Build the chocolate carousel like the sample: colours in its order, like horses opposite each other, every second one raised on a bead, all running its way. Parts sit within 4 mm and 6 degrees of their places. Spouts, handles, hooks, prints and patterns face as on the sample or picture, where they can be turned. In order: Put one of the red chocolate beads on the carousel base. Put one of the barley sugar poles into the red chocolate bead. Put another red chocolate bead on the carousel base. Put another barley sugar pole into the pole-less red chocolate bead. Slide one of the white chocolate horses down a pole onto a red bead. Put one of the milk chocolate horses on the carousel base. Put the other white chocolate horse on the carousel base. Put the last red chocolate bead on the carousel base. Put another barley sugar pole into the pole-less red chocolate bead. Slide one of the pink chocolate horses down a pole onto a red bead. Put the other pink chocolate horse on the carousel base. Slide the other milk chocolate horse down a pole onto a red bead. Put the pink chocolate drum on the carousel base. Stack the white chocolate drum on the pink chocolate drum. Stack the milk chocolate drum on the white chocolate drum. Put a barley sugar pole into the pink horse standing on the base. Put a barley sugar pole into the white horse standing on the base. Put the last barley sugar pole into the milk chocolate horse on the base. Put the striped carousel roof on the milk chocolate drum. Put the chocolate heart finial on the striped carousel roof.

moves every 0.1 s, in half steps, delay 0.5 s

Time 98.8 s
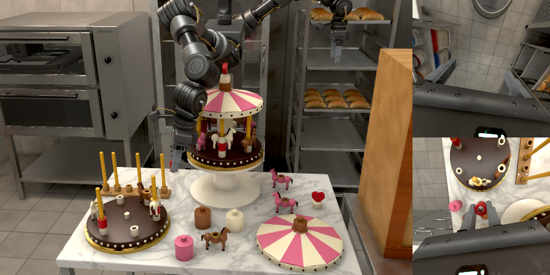C524 R471642512475597498491500600023e479541565 L637605680500600500514500599110e602532734

R401522548500524500500
R415548543502520502500
R431574533502516502500
R460596517
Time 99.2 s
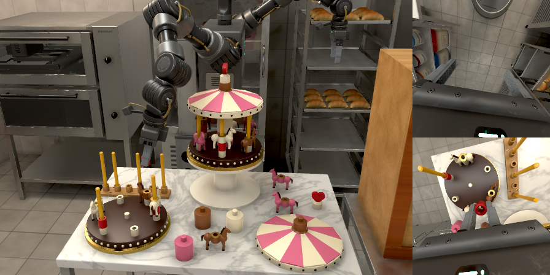C524 R449642522475597502508500600023e467540573 L637605680500600500514500599110e602532734

R482602506500504500500
R498592502
R502572500
R502548502
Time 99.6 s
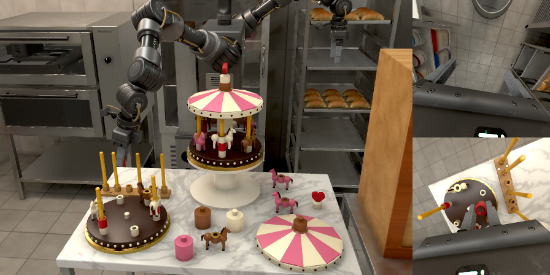C524 R430649531475597506524500597023e458545578 L637605681500600500514500599110e602532734

R502530502
R500512502
hold
hold
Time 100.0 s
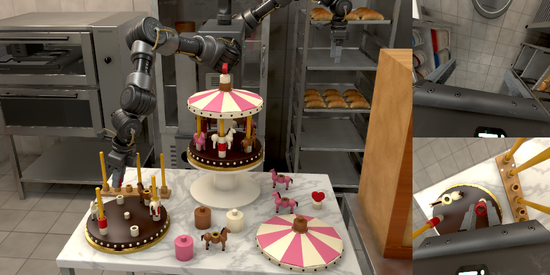C524 R426668532476597508527499596023e452559575 L637605680500600500514500599110e602532734

R500506500498500502500
R502510502
R502514502
R500512502
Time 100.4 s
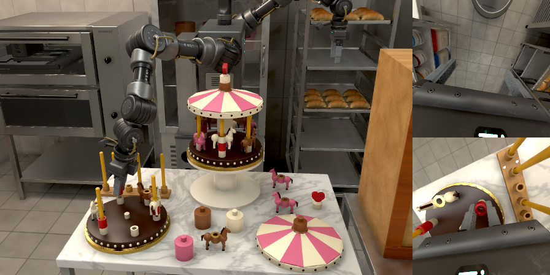C524 R426674532476597507527499596023e452564573 L637605680500600500514500599110e602532734

hold
R500502500
hold
hold
hold
